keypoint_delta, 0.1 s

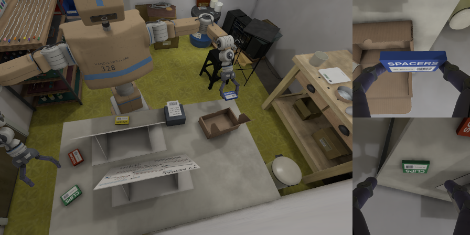R -561 851 188, 40 81 -43, 73 0 68, 106, tips 0 -62 146, 0 61 147. L 382 827 680, 23 75 -62, 94 0 35, 79, tips 0 50 146, 0 -45 146. Base. Camera 973, 5 85 52, 100 -6 0

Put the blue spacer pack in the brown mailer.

R515507487498501498504501506t500500500i500501500 L462512454488499495516499504t500489500i500515499 B500500500
